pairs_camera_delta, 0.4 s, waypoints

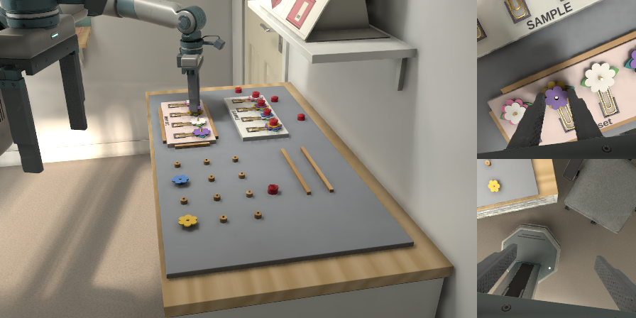R -260 -26 714, 0 89 46, -15 46 -88, 128. L -135 -166 1537, 0 89 46, -7 46 -89, 37. Base. Camera 616, -1 -89 -46

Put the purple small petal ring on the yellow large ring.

R: position x=+0 y=+0 z=+0 rotation rx=+0.1 ry=+0.0 rz=+0.0 | L: position x=+0 y=+8 z=+3 grip=-4 | base forward=+0 left=+0 turn_left=+0.0
